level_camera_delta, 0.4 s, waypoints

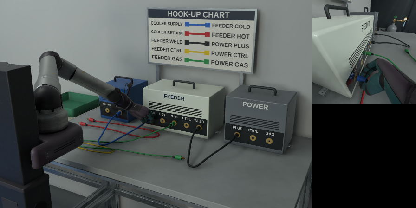R -53 668 1782, 30 80 51, 86 0 -51, 12, tips 14 34 124, 22 61 125, 3 60 125, -9 41 57, -21 40 52. Base. Camera 1547, -1 31 95, 100 2 0

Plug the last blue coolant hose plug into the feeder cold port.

R506499512497507502489t505533484i498484494m502483492r499503499l500500500 B500500500
